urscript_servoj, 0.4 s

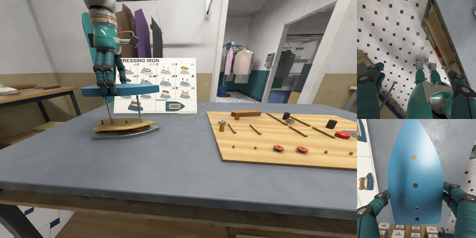R joints 116 -13 105 81 88 96 3, 549 -252 164, -1 -1 -100, -68 73 0, 100, tips 0 -60 146, 12 57 147, -12 57 147. L joints 101 64 -45 119 -63 111 -4, 338 155 307, 0 0 -100, 0 -100 0, 126, tips 0 75 145, 12 -74 147, -12 -74 147. Torso joints 467. Base. Head -52 23. Camera 165 -73 213, 57 -72 -39, -78 -62 0
servoj([2.0284, -0.2313, 1.8360, 1.4094, 1.5337, 1.6828, 0.0484]) # right
rq_move(54) # right
set_thumb([0.000, -0.060, 0.146]) # right
set_index([0.012, 0.057, 0.147]) # right
set_middle([-0.012, 0.057, 0.147]) # right
servoj([1.7681, 1.1097, -0.7770, 2.0811, -1.0918, 1.9448, -0.0658]) # left
rq_move(0) # left
set_thumb([0.000, 0.075, 0.145]) # left
set_index([0.012, -0.074, 0.147]) # left
set_middle([-0.012, -0.074, 0.147]) # left
set_torso([0.467])
set_base([0.000, 0.000, 0.0000])
set_head([-0.9010, 0.4007])

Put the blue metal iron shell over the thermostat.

servoj([1.9895, -0.2250, 1.8491, 1.3510, 1.5664, 1.6464, 0.0900]) # right
rq_move(84) # right
set_thumb([0.000, -0.031, 0.145]) # right
set_index([0.012, 0.035, 0.147]) # right
set_middle([-0.012, 0.033, 0.147]) # right
servoj([1.7670, 1.1105, -0.7768, 2.0814, -1.0913, 1.9443, -0.0663]) # left
set_base([0.000, 0.000, -0.0003])
set_head([-0.8988, 0.4000])
